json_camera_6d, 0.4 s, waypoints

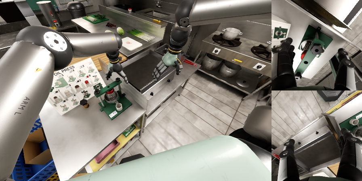R 183 -94 582, 0 63 78, -97 18 -15, 126, tips 0 -75 145, 23 74 147, 0 74 147, -23 74 147. L -131 -85 714, 0 63 77, 93 28 -23, 126, tips 0 73 146, 23 -74 146, 0 -73 147, -23 -74 146. Base. Camera 726, 0 -63 -78
{"right": {"position": [0.183, -0.094, 0.582], "rotation": [0.236, 0.754, -0.613, -0.972, 0.183, -0.149], "gripper": 0.126, "thumb": [0.000, -0.075, 0.145], "index": [0.023, 0.074, 0.147], "middle": [0.000, 0.074, 0.147], "ring": [-0.023, 0.074, 0.147]}, "left": {"position": [-0.131, -0.085, 0.714], "rotation": [0.366, -0.719, 0.591, 0.931, 0.283, -0.232], "gripper": 0.126, "thumb": [0.000, 0.073, 0.146], "index": [0.023, -0.074, 0.146], "middle": [0.000, -0.073, 0.147], "ring": [-0.023, -0.074, 0.146]}, "base": [0.000, 0.000, 0.000]}

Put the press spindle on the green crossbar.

{"right": {"position": [0.183, -0.094, 0.582], "rotation": [0.236, 0.755, -0.612, -0.972, 0.184, -0.148], "gripper": 0.126, "thumb": [0.000, -0.075, 0.145], "index": [0.023, 0.074, 0.147], "middle": [0.000, 0.074, 0.147], "ring": [-0.023, 0.074, 0.147]}, "left": {"position": [-0.134, -0.091, 0.705], "rotation": [0.358, -0.723, 0.591, 0.934, 0.282, -0.221], "gripper": 0.126, "thumb": [0.000, 0.074, 0.144], "index": [0.023, -0.072, 0.146], "middle": [0.000, -0.073, 0.146], "ring": [-0.023, -0.071, 0.146]}, "base": [0.000, 0.000, 0.000]}
